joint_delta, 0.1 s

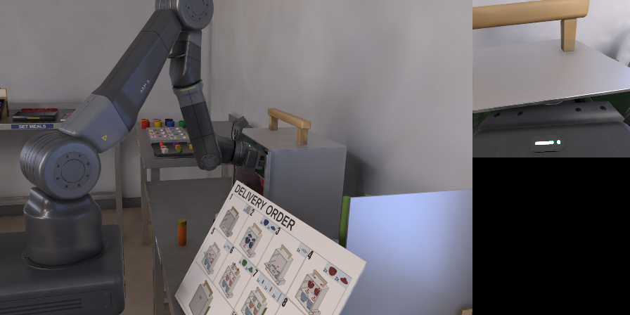R joints -28 50 110 -143 62 -12, 618 217 1014, 97 -9 -21, -9 -100 0, 71. Torso joints 508. Base. Camera 169 -844 1306, 27 93 -24, 96 -27 3

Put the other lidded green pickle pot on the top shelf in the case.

R516510465490477489490 B500500500
